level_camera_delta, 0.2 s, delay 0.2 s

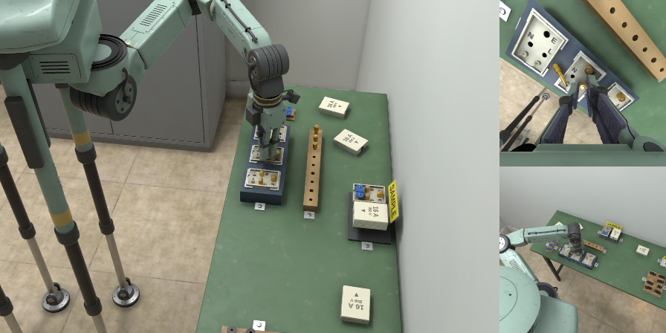R 42 923 1013, 0 100 0, 53 0 -85, 13. Base. Camera 993, 0 70 72, 100 -1 0

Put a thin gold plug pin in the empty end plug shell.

R550486522500492500505 B500500500
